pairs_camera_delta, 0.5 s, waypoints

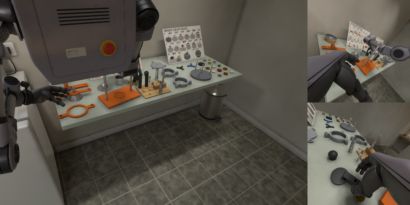R -135 -189 1371, -2 68 73, 97 19 -16, 41, tips 15 19 124, 23 74 126, 5 75 125, -11 40 66, -27 38 60. L -416 -23 895, 86 32 40, 19 53 -82, 96, tips 15 12 123, 26 -105 124, 5 -106 125, -16 -106 122, -40 -102 103. Base. Camera 1479, 6 -81 -58

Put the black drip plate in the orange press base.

R: position x=-1 y=+15 z=+17 rotation rx=+0.5 ry=-0.3 rz=-0.4 grip=-18 thumb thumb_x=+0 thumb_y=+7 thumb_z=+0 index index_x=-2 index_y=-13 index_z=+0 middle middle_x=+0 middle_y=-10 middle_z=+0 ring ring_x=+0 ring_y=+0 ring_z=+0 little little_x=+0 little_y=+0 little_z=+0 | L: position x=+0 y=+0 z=+0 | base forward=+0 left=+0 turn_left=+0.0
